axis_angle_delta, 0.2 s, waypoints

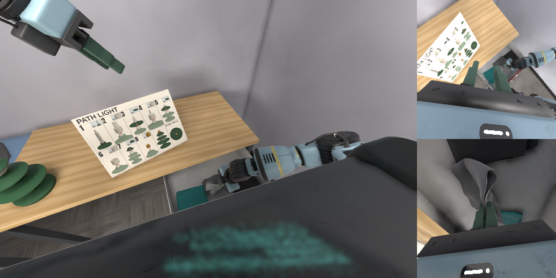R 361 -171 750, 22 21 -95, -96 -9 -25, 3. L 454 83 1318, 39 -41 -83, -73 -68 -1, 35. Base. Head -17 49. Camera 96 -23 1433, 63 -19 -75, -29 -96 0

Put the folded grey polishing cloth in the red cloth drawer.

right position: -0.2 0.0 -0.2; rotation: 0.11 -0.99 -0.12 0.1; gripper: 0.0
left position: 0.0 0.0 0.0; rotation: 0.09 -0.96 0.27 0.1
base: 0.0 0.0 0.0
head: 0.1 -0.1
